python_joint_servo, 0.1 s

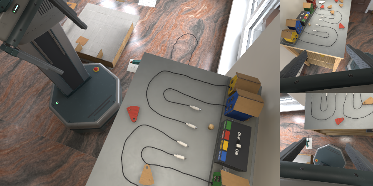R joints 100 27 -62 142 -79 91 106, 372 -24 330, 22 33 -92, 25 -93 -28, 128. L joints -13 63 49 128 -72 88 -16, 418 419 273, 46 -58 -67, -74 -67 6, 128. Torso joints 681. Base. Camera 717 -118 701, -28 30 -91, 74 67 -1
right.servo_j([1.754, 0.469, -1.084, 2.473, -1.379, 1.581, 1.842])
right.gripper.move(0.128)
left.servo_j([-0.234, 1.105, 0.856, 2.239, -1.249, 1.536, -0.281])
left.gripper.move(0.128)
torso.move(0.681)
base.move(0.000, 0.000, 0.000)

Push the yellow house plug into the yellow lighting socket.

right.servo_j([1.746, 0.465, -1.096, 2.469, -1.401, 1.585, 1.834])
left.servo_j([-0.234, 1.105, 0.856, 2.238, -1.250, 1.536, -0.282])
